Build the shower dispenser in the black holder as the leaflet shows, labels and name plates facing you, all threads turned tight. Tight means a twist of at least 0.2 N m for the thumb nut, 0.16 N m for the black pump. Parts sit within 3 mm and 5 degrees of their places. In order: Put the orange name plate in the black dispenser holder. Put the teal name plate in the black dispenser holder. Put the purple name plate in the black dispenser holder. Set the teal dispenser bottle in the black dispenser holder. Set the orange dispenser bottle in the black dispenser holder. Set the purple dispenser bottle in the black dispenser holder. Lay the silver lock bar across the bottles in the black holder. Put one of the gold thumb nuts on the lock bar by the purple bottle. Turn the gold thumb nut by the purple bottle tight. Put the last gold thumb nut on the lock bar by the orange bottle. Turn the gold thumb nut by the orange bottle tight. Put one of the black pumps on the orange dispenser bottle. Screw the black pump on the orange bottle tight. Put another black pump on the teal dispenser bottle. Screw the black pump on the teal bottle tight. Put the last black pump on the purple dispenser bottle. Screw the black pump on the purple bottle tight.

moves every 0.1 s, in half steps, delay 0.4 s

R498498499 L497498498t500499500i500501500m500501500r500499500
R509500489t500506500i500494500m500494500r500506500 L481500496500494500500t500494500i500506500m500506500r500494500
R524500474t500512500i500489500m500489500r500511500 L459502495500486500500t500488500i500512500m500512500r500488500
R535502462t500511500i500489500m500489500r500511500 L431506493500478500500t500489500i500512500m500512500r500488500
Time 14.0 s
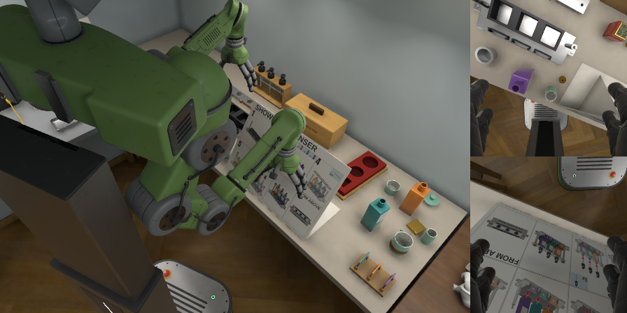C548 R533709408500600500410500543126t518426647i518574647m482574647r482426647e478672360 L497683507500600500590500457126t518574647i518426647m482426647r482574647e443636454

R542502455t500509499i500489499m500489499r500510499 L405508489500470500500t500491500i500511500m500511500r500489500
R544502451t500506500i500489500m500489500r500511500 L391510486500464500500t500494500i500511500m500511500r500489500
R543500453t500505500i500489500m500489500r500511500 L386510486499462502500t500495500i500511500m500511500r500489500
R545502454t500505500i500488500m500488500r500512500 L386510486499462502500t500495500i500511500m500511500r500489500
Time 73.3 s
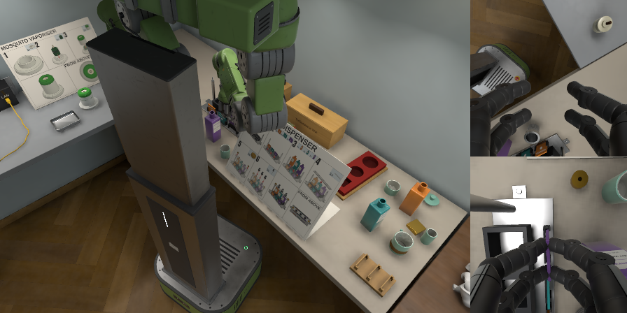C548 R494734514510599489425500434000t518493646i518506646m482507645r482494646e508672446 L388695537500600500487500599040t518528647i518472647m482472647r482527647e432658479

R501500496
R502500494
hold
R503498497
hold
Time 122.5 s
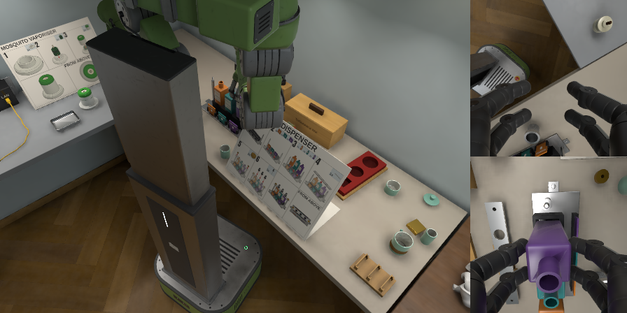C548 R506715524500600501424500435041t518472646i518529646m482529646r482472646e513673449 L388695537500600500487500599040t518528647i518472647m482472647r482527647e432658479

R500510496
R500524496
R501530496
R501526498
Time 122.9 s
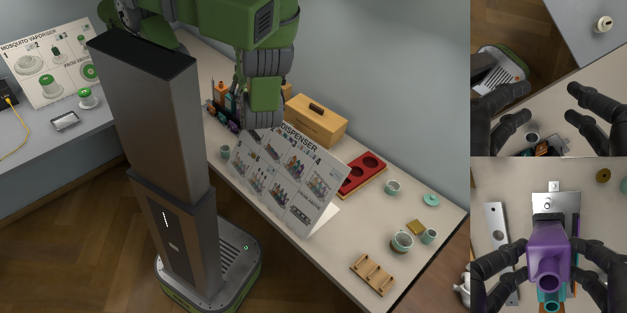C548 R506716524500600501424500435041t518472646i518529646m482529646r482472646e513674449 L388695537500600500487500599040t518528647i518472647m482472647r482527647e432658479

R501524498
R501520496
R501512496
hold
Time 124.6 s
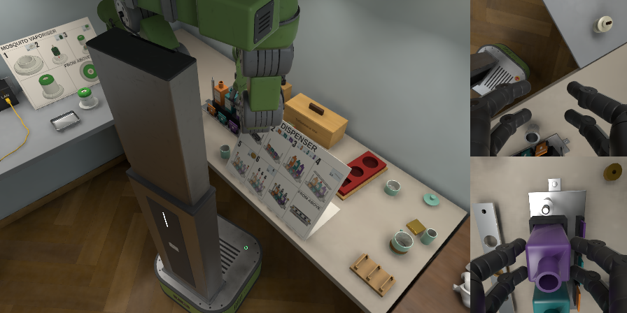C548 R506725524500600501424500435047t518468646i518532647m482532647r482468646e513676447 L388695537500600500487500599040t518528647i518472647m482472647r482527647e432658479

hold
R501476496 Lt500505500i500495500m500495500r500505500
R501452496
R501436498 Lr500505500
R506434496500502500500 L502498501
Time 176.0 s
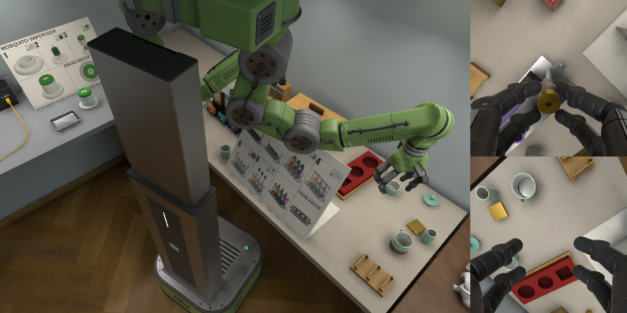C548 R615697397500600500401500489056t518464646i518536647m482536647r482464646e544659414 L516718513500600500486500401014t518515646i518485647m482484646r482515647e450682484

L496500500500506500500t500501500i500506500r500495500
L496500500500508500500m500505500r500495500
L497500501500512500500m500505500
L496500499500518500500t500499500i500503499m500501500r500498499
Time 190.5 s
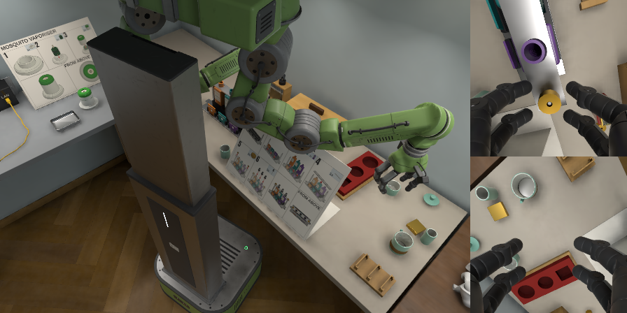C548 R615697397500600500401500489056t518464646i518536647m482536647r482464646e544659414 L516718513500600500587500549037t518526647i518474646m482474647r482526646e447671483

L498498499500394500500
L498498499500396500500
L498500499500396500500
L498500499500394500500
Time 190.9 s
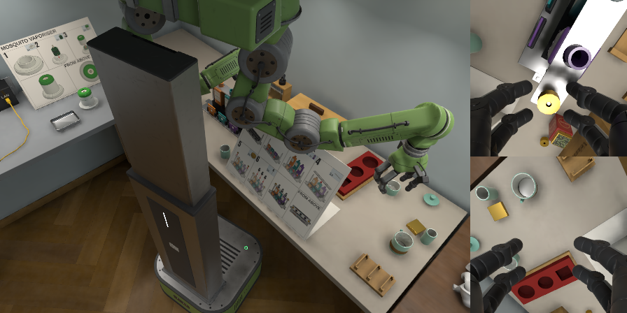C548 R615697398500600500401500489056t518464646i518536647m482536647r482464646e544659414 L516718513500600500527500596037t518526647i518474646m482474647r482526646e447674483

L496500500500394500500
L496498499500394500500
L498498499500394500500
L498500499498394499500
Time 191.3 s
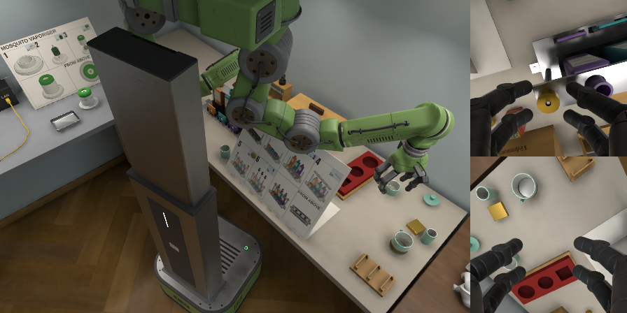C548 R615697397500600500401500489056t518464646i518536647m482536647r482464646e544659414 L516718513500600500452500588037t518526647i518474646m482474647r482526646e448676483

L497500501499396497500
L496500499500402500500
L498498495500438500500
L502498490500478500500
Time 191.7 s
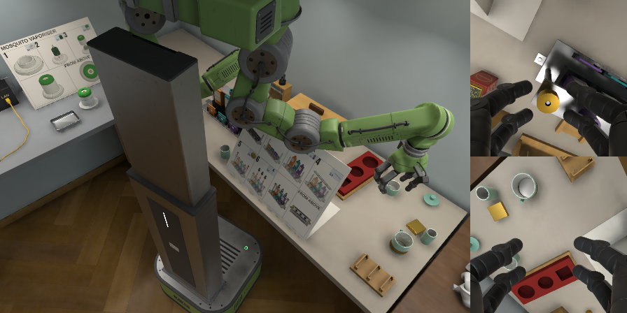C548 R615697397500600500401500489056t518464646i518536647m482536647r482464646e544659414 L516718513500600500404500527037t518526647i518474646m482474647r482526646e449679483

L501500485
L502502484
L501500485
L500498489
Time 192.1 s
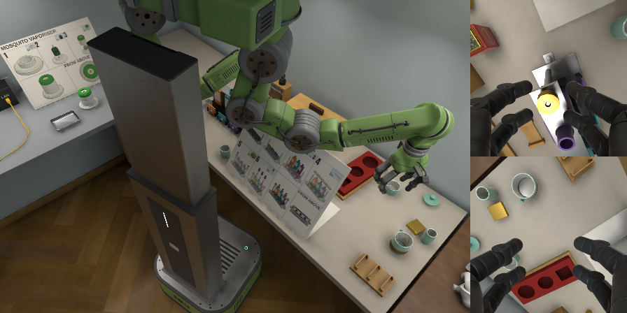C548 R615697398500600500401500489056t518464646i518536647m482536647r482464646e544659414 L516718512500600500404500471037t518526647i518474646m482474647r482526646e449680483

hold
L498500499
hold
hold
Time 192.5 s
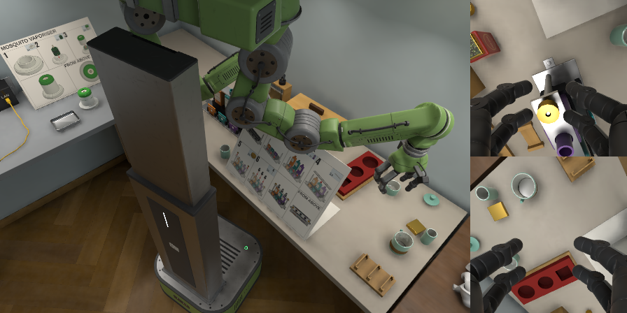C548 R615697397500600500401500489056t518464646i518536647m482536647r482464646e544659414 L517718509500600500404500471037t518526647i518474646m482474647r482526646e449681483

Lm500510500r500490500
Lm500517495r500484495
Lm500517495r500483495
Lm500505500r500483494
Lm500514496r500484493
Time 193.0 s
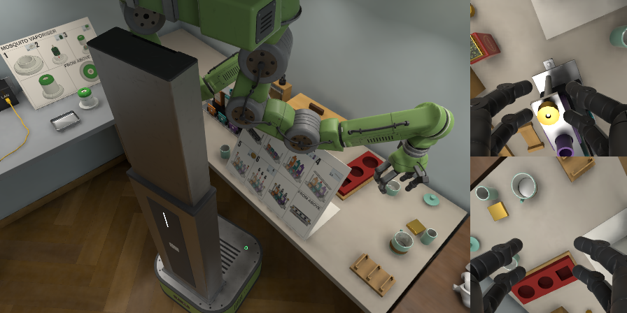C548 R615697398500600500401500489056t518464646i518536647m482536647r482464646e544659414 L517718509500600500404500471037t518526647i518474646m482474647r482526646e449681483

hold
Lm500515495r500485494
hold
hold
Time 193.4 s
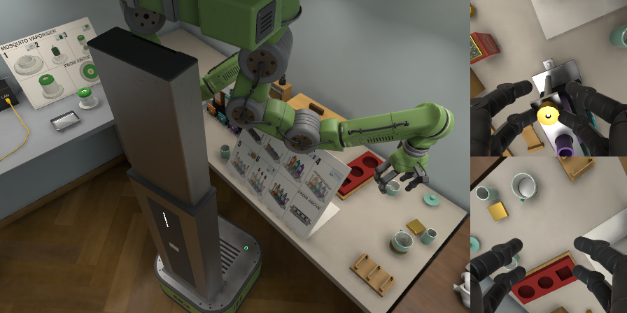C548 R615697398500600500401500489056t518464646i518536647m482536647r482464646e544659414 L517718509500600500404500471037t518526647i518474646m482480647r482518645e449681483

L497498497501508498500
L495498496501520498500
L493500497500532500500
L492500499500544500500
L490500498500554500500
L489500500502562501500
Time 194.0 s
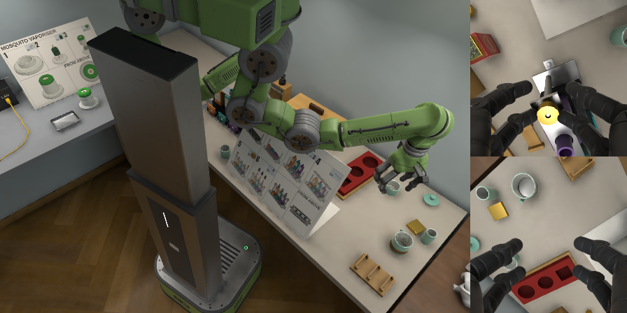C548 R615697398500600500401500489056t518464646i518536647m482536647r482464646e544659414 L517718509500600500404500473037t518526647i518474646m482481647r482518645e449681483

L489500502502564501500
L489500502500564500500
L489500500500566500500
L489500500500566500500
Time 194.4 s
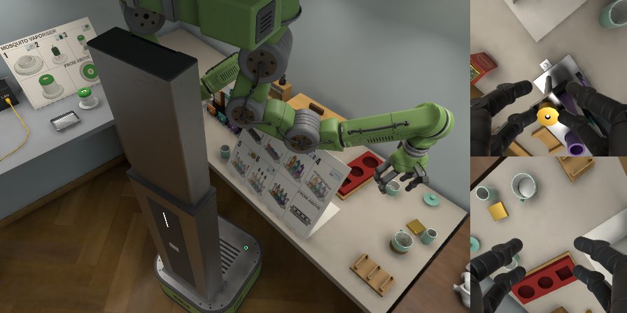C548 R615697397500600500401500489056t518464646i518536647m482536647r482464646e544659414 L516718508501600500400501503037t518526647i518474646m482481647r482518645e447680482

L490500503500564500500
L490500503499564502500
L490500505499564502500
L490500505500560500500
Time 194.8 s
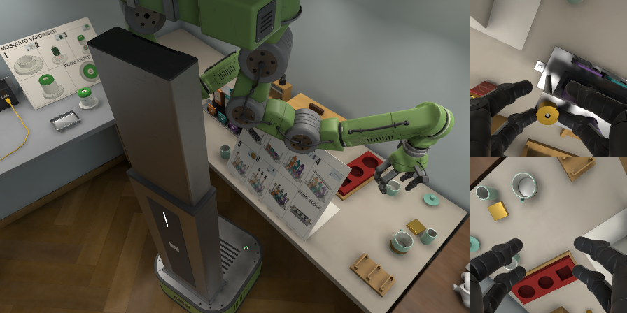C548 R615697398500600500401500489056t518464646i518536647m482536647r482464646e544659414 L514718509501600500413500549037t518526647i518474646m482481647r482518645e445679481

L495500502500538500500
L498500499500514500500
hold
hold
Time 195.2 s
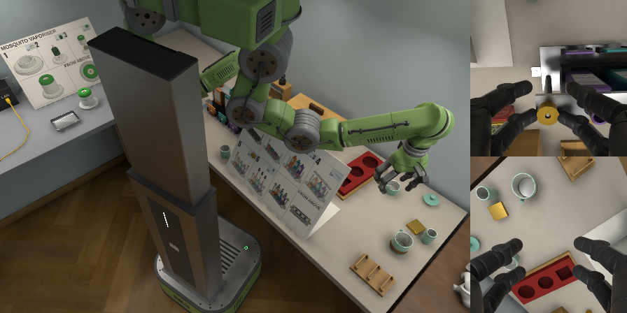C548 R615697398500600500401500489056t518464646i518536647m482536647r482464646e544659414 L513718510500600500445500583037t518526647i518474646m482481647r482518645e444678481

Lm500511497r500488496
Lm500504499r500496499
Lt500501500i500499500m500499500r500501500
Lt500502500i500498500m500499500r500501500
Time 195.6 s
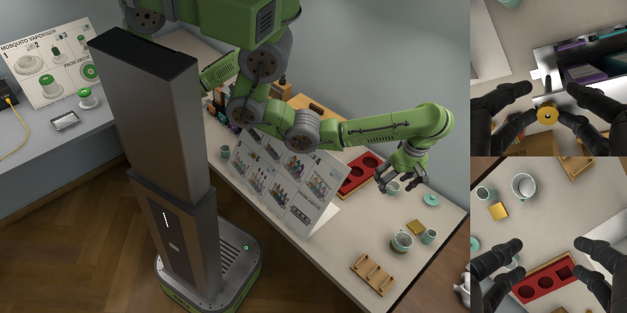C548 R615697398500600500401500489056t518464646i518536647m482536647r482464646e544659414 L512718511500600500459500591037t518526647i518474646m482481647r482518645e444677481

Lt500503500i500497500m500498500r500501500
Lt500503500i500497500m500497500r500501500
Li500497500m500497500r500502500
Lt500501500i500499500r500502500
Li500501500
Lt500499500i500501500m500495500r500505500
Lm500494500r500505501
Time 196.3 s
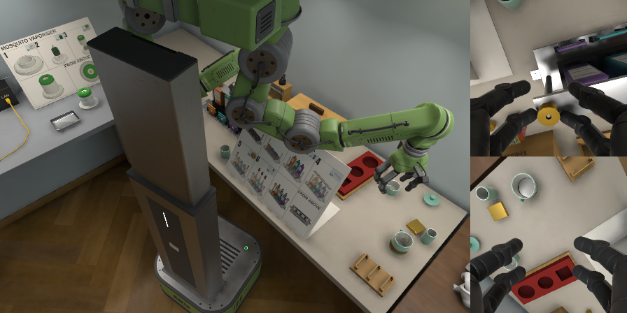C548 R615697397500600500401500489056t518464646i518536647m482536647r482464646e544659414 L512718511500600500459500591042t518529647i518472646m482479647r482521646e444677481

Lr500505501
hold
hold
L496478500t500494500i500505500m500506499r500495500
L502460501500504500500
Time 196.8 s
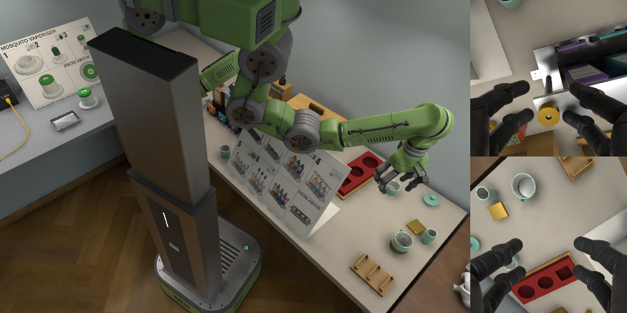C548 R615697397500600500401500489056t518464646i518536647m482536647r482464646e544659414 L512718511500600500459500591043t518529647i518471646m482474647r482526646e444677481

L528462506500514500500t500494500r500495500
L556474510500524500500t500499500i500501500m500501500r500499500
L581484505500536500500t500495498i500507498m500507498r500492498
L595492491500544500500t500499500i500502500m500501500r500499500
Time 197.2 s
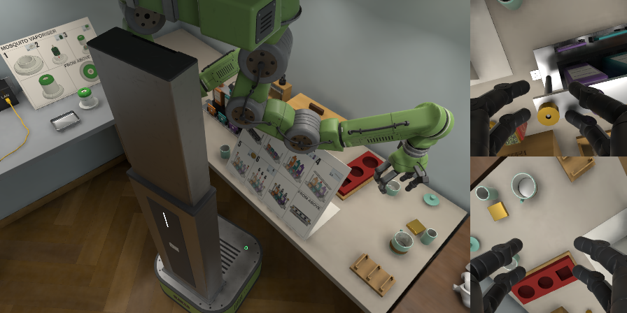C548 R615697398500600500401500489056t518464646i518536647m482536647r482464646e544659414 L512717511500600500459500591040t518528647i518472646m482472647r482528647e444677481

L596496472501546498500t500497499i500503499m500503499r500496499
L590496455501544498500t500501501i500499501m500498501r500502501
L586496443501542498500
L583498437501542498500
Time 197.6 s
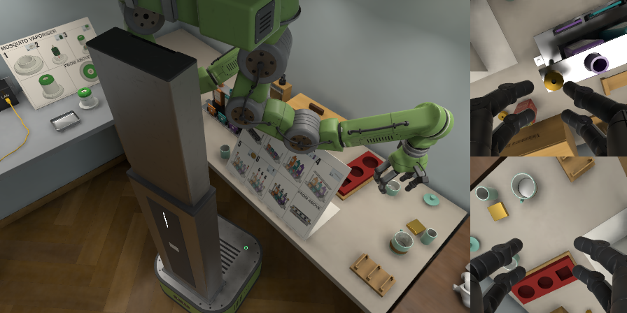C548 R615697397500600500401500489056t518464646i518536647m482536647r482464646e544659414 L523711512500600500476500597030t518522646i518476646m482477646r482522646e455672485

L585500440499544497500t500501500
L584508448499544497500r500501500
L567540465500548496500
L546574479500552496500
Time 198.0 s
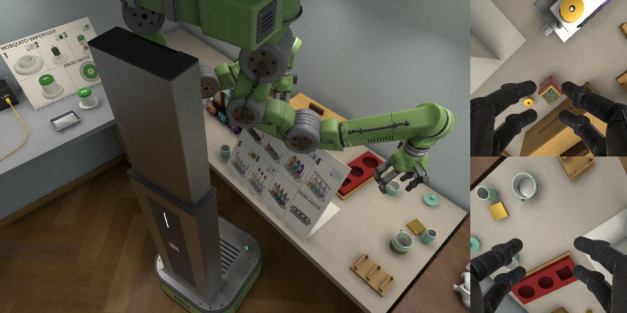C548 R615697398500600500401500489056t518464646i518536647m482536647r482464646e544659414 L544711504499600500508500600027t518521647i518478646m482479646r482521646e472668486

L526596488499550497500
L511600493500546496500
L501598496500538496500
L498588499500530496500
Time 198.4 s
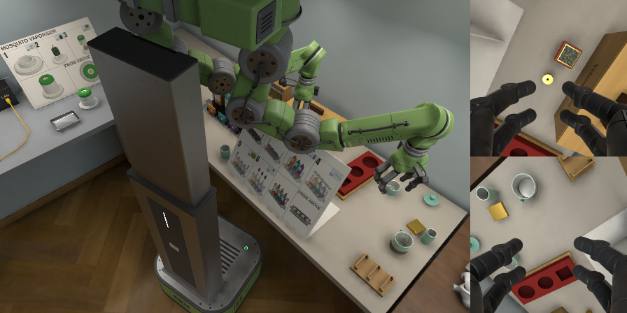C548 R615697397500600500401500489056t518464646i518536647m482536647r482464646e543659414 L561714493499600500541500591028t518522647i518478646m482478646r482522647e486662484

L498566499500518496500
L496544500
L496520500
L496506500
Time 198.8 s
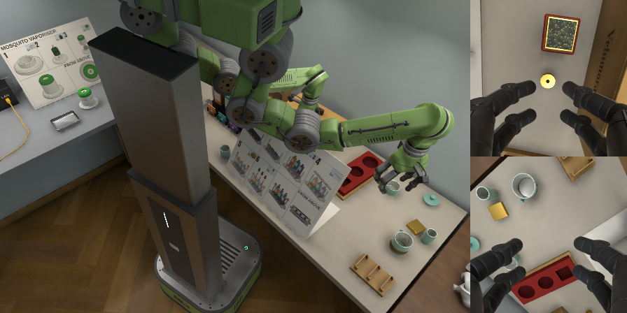C548 R615697398500600500401500489056t518464646i518536647m482536647r482464646e543659414 L565735492498600500569501573028t518522647i518478646m482478646r482522647e490662483

hold
hold
L494514498
L494528498
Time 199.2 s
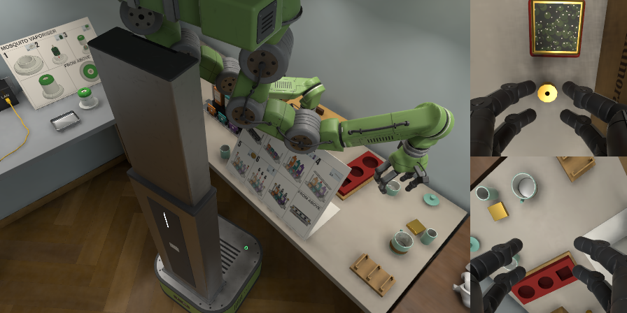C548 R615697397500600500401500489056t518464646i518536647m482536647r482464646e543659414 L565745492500600500574500567028t518522647i518478646m482478646r482522647e491662483

L494528498
L496522499
L496512499
hold
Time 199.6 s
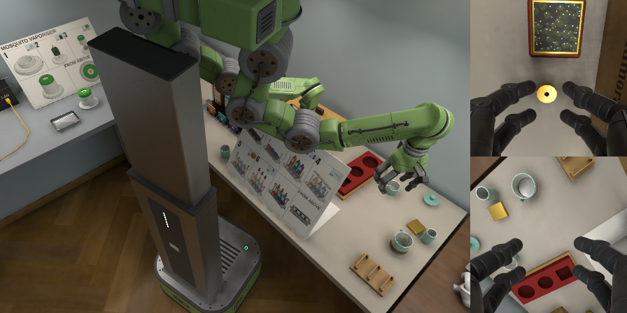C548 R615697397500600500401500489056t518464646i518536647m482536647r482464646e543659414 L565747492500600500574500567028t518522647i518478646m482478646r482522647e491662483

hold
hold
hold
Lt500495500i500504500m500504500r500495500
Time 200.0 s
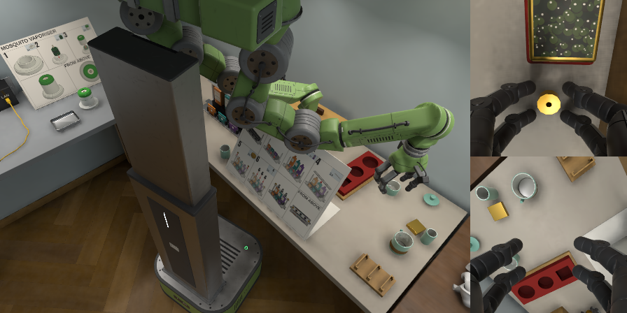C548 R615697397500600500401500489056t518464646i518536647m482536647r482464646e543659414 L565752491500600500574500567028t518522647i518478646m482478646r482522647e493661484

hold
Lt500495500i500504500m500505500r500495500
Lt500495500i500504500m500505500r500495500
Lt500495500i500504500m500505500r500495500
Lt500495500i500504500m500505500r500495500
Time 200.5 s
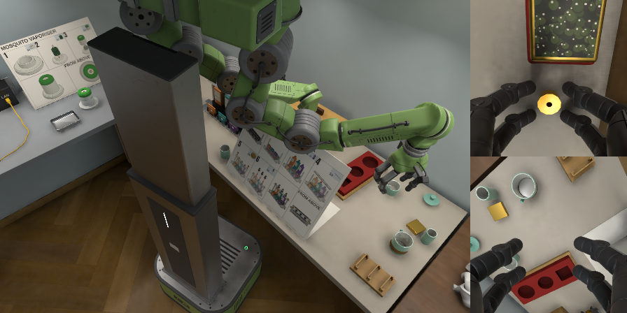C548 R615697397500600500401500489056t518464646i518536647m482536647r482464646e543659414 L565752491500600500574500567027t518521647i518478646m482478646r482521647e493661484

Lt500495500i500504500m500505500r500495500
Lt500495500i500504500m500505500r500495500
Lt500495500i500504500m500505500r500495500
Lt500495500i500505500m500505500r500494500
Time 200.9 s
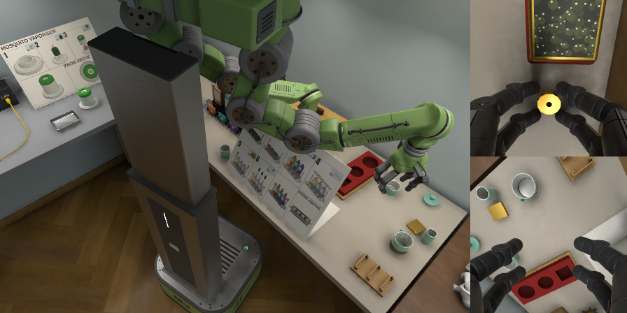C548 R615697397500600500401500489056t518464646i518536647m482536647r482464646e543659414 L565752491500600500574500567015t518514647i518484646m482484646r482515647e493661483

Lt500496500i500505500m500505500r500494500
Li500505500m500505500r500499500
Li500502499m500502499r500497498
Lt500494497i500508496m500509495r500490495
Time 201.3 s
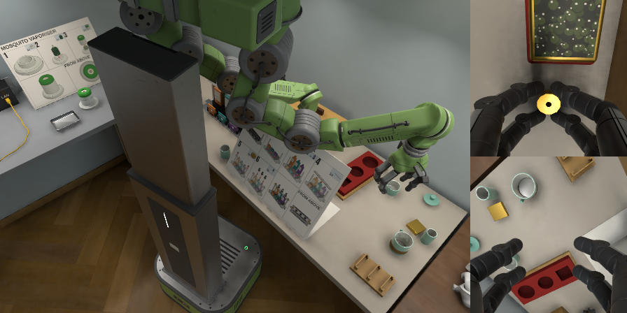C548 R615697397500600500401500489056t518464646i518536647m482536647r482464646e543659414 L565752491500600500574500567004t519508647i518488646m482490647r482510647e493661484

Lt500489494i500515492m500516491r500482491
Lt500486492i500519490m500520489r500479489
hold
hold
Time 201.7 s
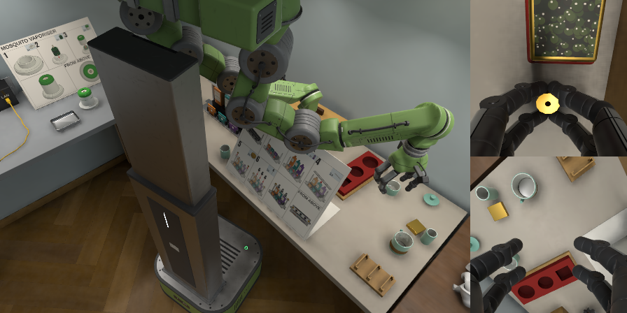C548 R615697397500600500401500489056t518464646i518536647m482536647r482464646e543659414 L565752491500600500574500567000t519506647i518491647m482492648r482508647e493661483

hold
hold
hold
hold
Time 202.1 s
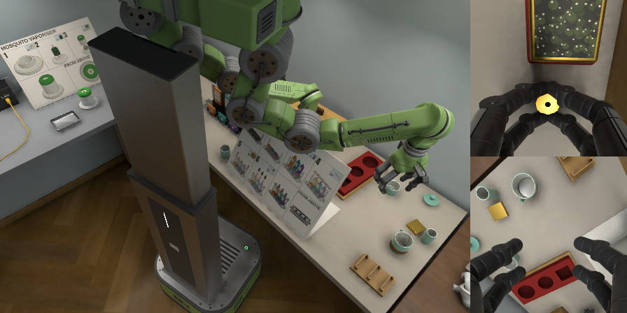C548 R615697397500600500401500489056t518464646i518536647m482536647r482464646e543659414 L565752491500600500574500567000t519504645i518493645m482494646r482505646e493661484

L498474499500498500500
L497448501500490500500
L494422504500468500500
L485408511500448500500
L468414535500434500500
L450432558499428502500
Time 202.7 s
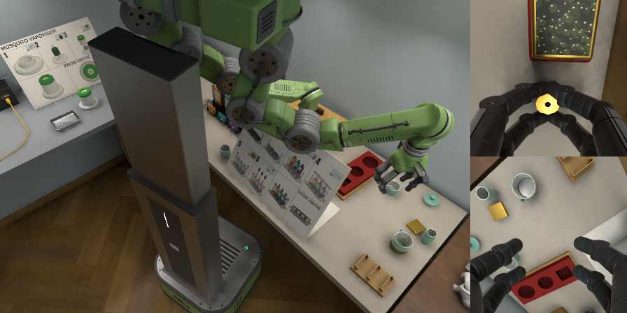C548 R615697398500600500401500489056t518464646i518536647m482536647r482464646e543659414 L565748491500600500573500568000t519504645i518493645m482494646r482505646e492662483

L439456577499428502500
L433472586499432502500
L430482589499434502500
L430484589499434502500
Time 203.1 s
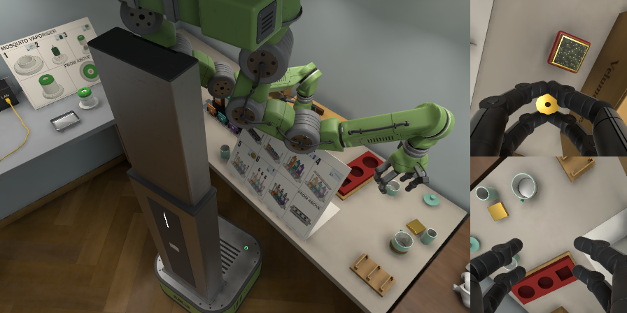C548 R615697397500600500401500489056t518464646i518536647m482536647r482464646e543659414 L561731497501600500542499591000t519504645i518493645m482494646r482505646e484666484

L429486591501434503500
L429484591501432503500
L429486591499432502500
L429486593499434502500
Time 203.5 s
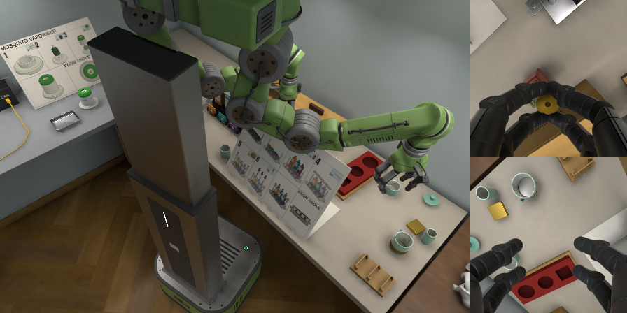C548 R615697398500600500401500489056t518464646i518536647m482536647r482464646e544659414 L547725515501600500493500600000t519504645i518493645m482494646r482505646e474670490

L427486590501434503500
L428484588502434501500
L426484588502434501500
L423484584501434503500
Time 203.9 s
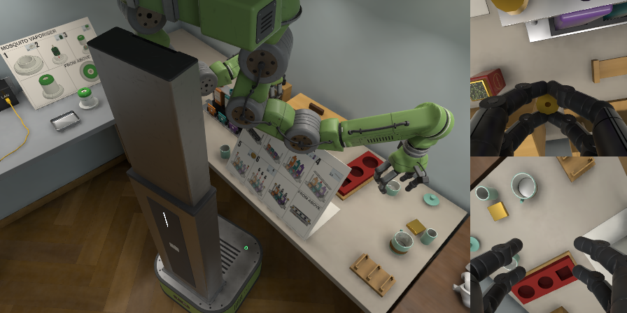C548 R615697397500600500401500489056t518464646i518536647m482536647r482464646e544659414 L532722534501600499446501584000t519504645i518493645m482494646r482505646e467672495

L419484578499434502500
L414484575500434500500
L409484566502432501500
L403482553502430501500
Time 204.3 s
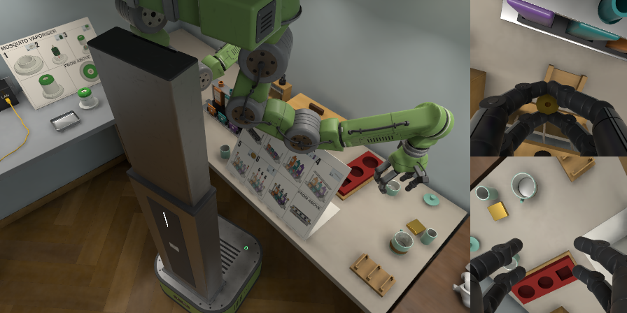C548 R615697398500600500401500489056t518464646i518536647m482536647r482464646e544659414 L517719553501600500413501549000t519504645i518493645m482494646r482505646e462672501

L397480530500426500500
L394478503499424502500
L400478475499428502500
L415480459499436502500
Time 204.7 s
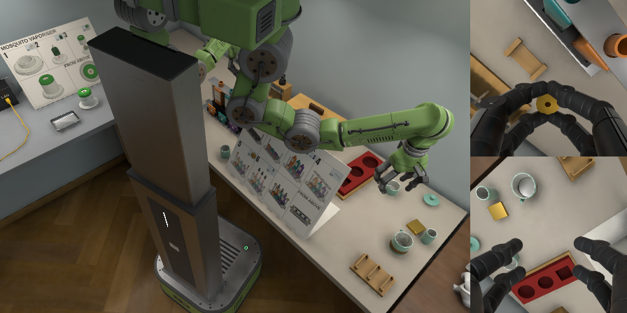C548 R615697398500600500401500489056t518464646i518536647m482536647r482464646e544659414 L499716568501600500400501501000t519504645i518493645m482494646r482505646e456672507

L443496464499456502500
L470510478499478502500
L489512489499492502500
hold
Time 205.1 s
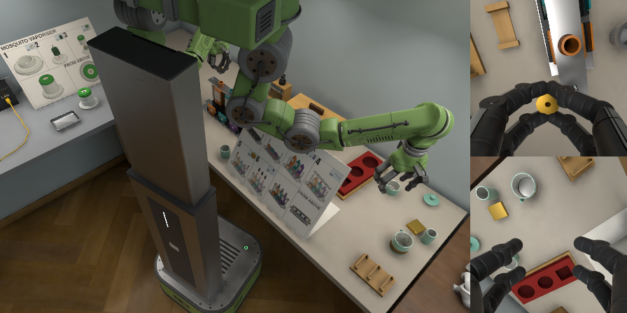C548 R615697398500600500401500489056t518464646i518536647m482536647r482464646e544659414 L477711568501600500414501449000t519504645i518493645m482494646r482505646e447674503

L498500499
hold
L497500497
L497506497
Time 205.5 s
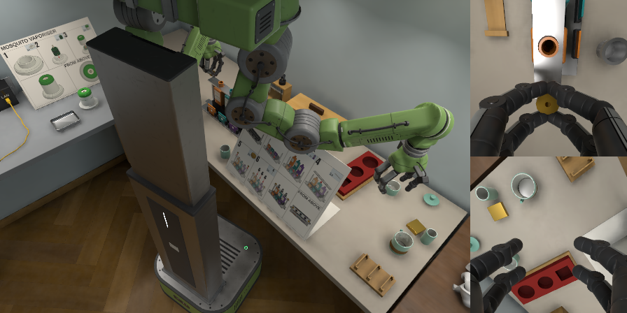C548 R615697397500600500401500489056t518464646i518536647m482536647r482464646e544659414 L472712564500600500424501436000t519504645i518493645m482494646r482505646e443676497

L499512497
L498508499
hold
L498500499
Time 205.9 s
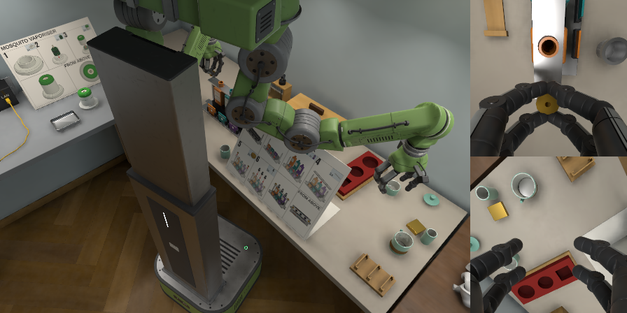C548 R615697398500600500401500489056t518464646i518536647m482536647r482464646e544659414 L472713563500600500423500436000t519504645i518493645m482494646r482505646e443676497

hold
hold
L496504499
L496510499
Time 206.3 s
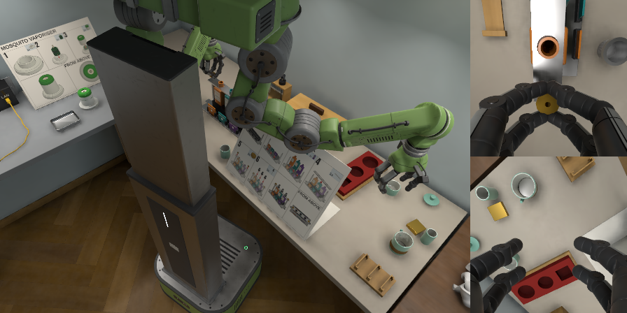C548 R615697398500600500401500489056t518464646i518536647m482536647r482464646e544659414 L472714563500600500423500436000t519504645i518493645m482494646r482505646e442677497

L498508499
hold
hold
hold
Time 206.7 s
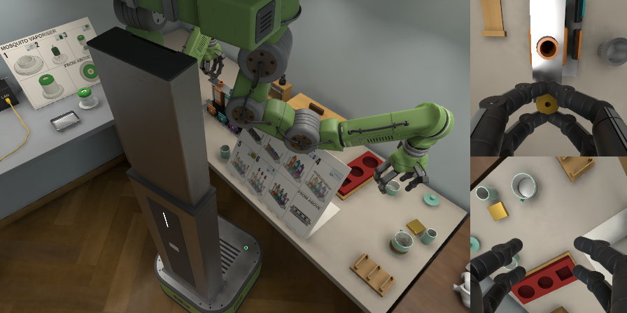C548 R615697397500600500401500489056t518464646i518536647m482536647r482464646e544659414 L472715563500600500423500436000t519504645i518493645m482494646r482505646e442677496

hold
hold
hold
L498500499
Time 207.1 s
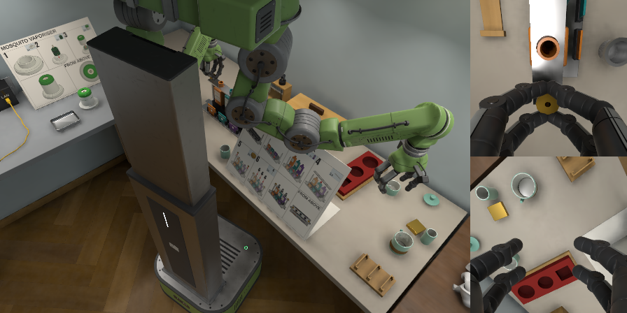C548 R615697398500600500401500489056t518464646i518536647m482536647r482464646e544659414 L472716563500600500423500436000t519504645i518493645m482494646r482505646e442678496

hold
hold
L496504499
L496510499
L498508499
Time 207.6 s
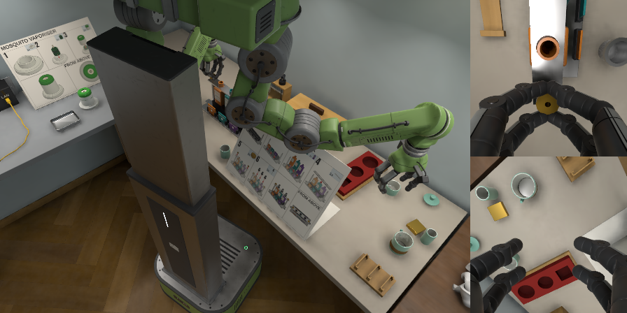C548 R615697398500600500401500489056t518464646i518536647m482536647r482464646e544659414 L472716563500600500423500436000t519504645i518493645m482494646r482505646e442678496

hold
hold
L499502497
L499504497
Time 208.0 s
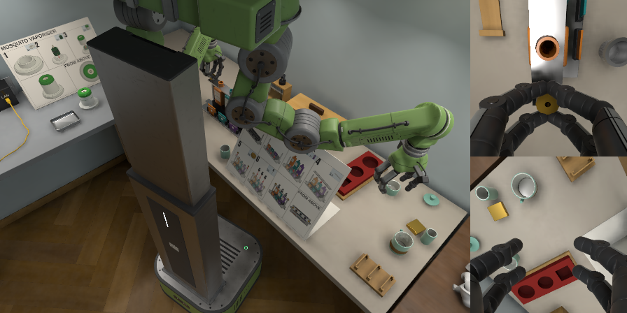C548 R615697398500600500401500489056t518464646i518536647m482536647r482464646e544659414 L472717563500600500423500436000t519503645i518493645m482494646r482505646e442678496

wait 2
L497504497498516499500
L497504497498538499500
L499502497500566500500
L499500497500590500500t499491496m500516492
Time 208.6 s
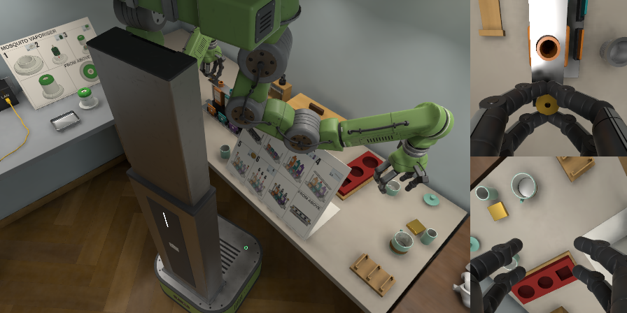C548 R615697398500600500401500489056t518464646i518536647m482536647r482464646e544659414 L472718563500600501423500436000t519503645i518493645m482494646r482505646e442678496

L497500497500604500500
L497502497500606500500
L498502495500606500500t499491495
L498502495500604500500m500515492
